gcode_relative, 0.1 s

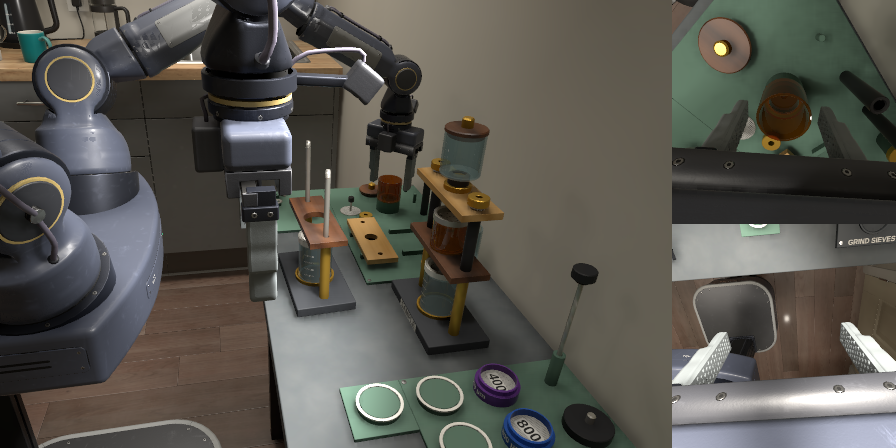R 303 -321 272, 0 0 -100, 0 -100 0, 110. L 636 254 71, 0 0 -100, 70 -72 0, 69. Base. Camera 276 -710 503, 22 86 -47, 97 -22 4

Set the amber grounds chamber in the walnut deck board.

T2 G91 G1 X0.5 Y0.2 Z-1.6
